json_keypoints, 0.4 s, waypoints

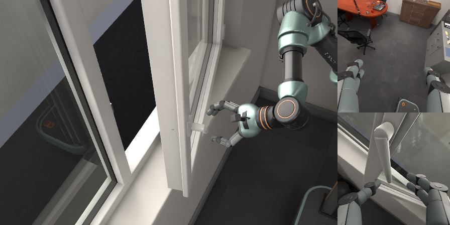R 409 -574 1408, 12 -81 -57, -74 -45 50, 56, tips 0 -37 146, 12 36 147, -12 36 147. L 358 509 1567, 67 20 -71, 32 -95 3, 126, tips 0 75 145, 12 -74 147, -12 -74 147. Camera 990 -348 2312, -50 -32 -80, -47 88 -6
{"right": {"points": [395.5, -476.3, 1476.3, 437.3, -556.8, 1389.1, 381.3, -591.0, 1426.7], "thumb": [0.0, -36.9, 145.6], "index": [11.5, 35.8, 146.7], "middle": [-11.5, 35.8, 146.7]}, "left": {"points": [278.0, 485.0, 1653.2, 382.0, 440.3, 1569.9, 334.6, 578.5, 1564.8], "thumb": [0.0, 75.2, 145.4], "index": [11.5, -74.1, 146.5], "middle": [-11.5, -74.1, 146.5]}}

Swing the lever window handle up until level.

{"right": {"points": [388.7, -526.3, 1457.7, 430.1, -606.3, 1369.8, 373.8, -640.5, 1407.0], "thumb": [0.0, -36.9, 145.7], "index": [11.5, 35.5, 147.0], "middle": [-11.5, 35.5, 147.0]}, "left": {"points": [278.3, 481.7, 1653.9, 382.4, 437.2, 1570.7, 334.9, 575.3, 1565.8]}}
